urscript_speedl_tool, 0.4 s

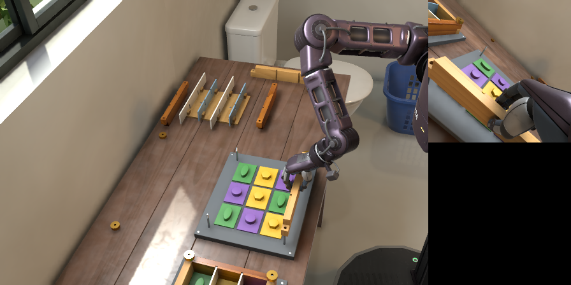R 150 979 891, -2 100 0, -95 -2 30, 13, tips 13 26 104, 20 52 105, 6 52 105, -9 36 47, -18 35 43. Base. Camera 1076, -5 67 74, 100 7 0

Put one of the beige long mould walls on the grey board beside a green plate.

speedl(in_tool([-0.001, -0.002, 0.063, 0.00, 0.00, 0.00]), a=5)
rq_move(254)
set_thumb([0.000, 0.000, 0.000])
set_index([0.000, 0.000, 0.000])
set_middle([0.000, 0.000, 0.000])
set_ring([0.000, 0.000, 0.000])
set_little([0.000, 0.000, 0.000])
set_base([0.000, 0.000, 0.000])
